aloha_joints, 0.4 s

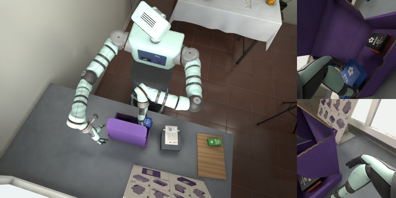R joints 83 36 -33 49 118 -104 43, 656 -133 906, -49 34 -80, 83 44 -33, 79, tips 13 -7 104, 18 84 106, 4 85 105. L joints 96 39 -70 112 102 -140 134, 522 66 912, 3 32 -95, -100 -3 -4, 49, tips 12 -8 105, 18 -68 105, 3 -70 105. Torso joints 159. Base. Camera 836 124 1863, -44 -7 -90, -27 96 6
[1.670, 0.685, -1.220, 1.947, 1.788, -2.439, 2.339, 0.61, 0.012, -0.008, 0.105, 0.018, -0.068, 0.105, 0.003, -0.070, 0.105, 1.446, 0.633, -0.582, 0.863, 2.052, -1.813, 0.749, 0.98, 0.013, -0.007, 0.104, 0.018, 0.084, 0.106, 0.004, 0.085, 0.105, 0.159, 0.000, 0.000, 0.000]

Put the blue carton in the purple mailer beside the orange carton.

[1.524, 0.508, -1.177, 1.676, 1.453, -2.278, 2.097, 0.42, 0.014, -0.018, 0.104, 0.018, -0.062, 0.105, 0.003, -0.067, 0.104, 1.446, 0.638, -0.582, 0.873, 2.055, -1.815, 0.755, 0.98, 0.013, -0.007, 0.104, 0.018, 0.085, 0.105, 0.004, 0.085, 0.105, 0.158, 0.000, 0.000, 0.000]
